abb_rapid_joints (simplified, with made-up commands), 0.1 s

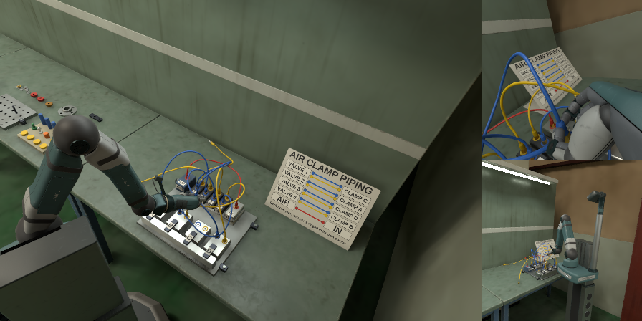R joints 98 24 143 -52 65, 31 -498 217, 46 -67 -58, -81 -59 5, 1, tips 19 35 105, 19 57 107, 6 45 63. Torso joints 700. Base. Camera -627 -119 1156, 54 -48 -70, -59 -80 9
MoveAbsJ [97.6,24.2,143.1,-51.7,64.6], v10, fine, tool0;
g_MoveTo 1.0;
Set_thumb [18.8,34.9,105.4];
Set_index [18.6,57.0,106.8];
Set_middle [6.5,44.9,62.8];
Set_torso [700.1];
Set_base [0.0,0.0,0.0];

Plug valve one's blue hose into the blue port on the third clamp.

MoveAbsJ [98.7,32.6,141.3,-57.4,63.3], v400, fine, tool0;
g_MoveTo 0.0;
Set_thumb [20.8,53.5,94.4];
Set_index [22.6,40.5,95.8];
Set_middle [6.5,45.5,62.1];
Set_base [-0.3,0.0,0.0];
